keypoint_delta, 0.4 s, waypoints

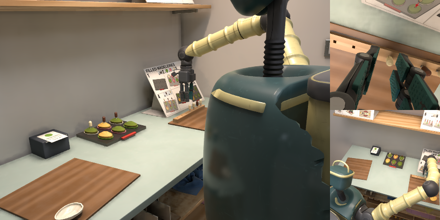R 101 399 1542, 0 100 1, 57 0 82, 30. Base. Camera 514, -1 29 96, 100 5 0

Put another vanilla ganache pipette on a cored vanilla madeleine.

R514507506502500497502500498 B500500500
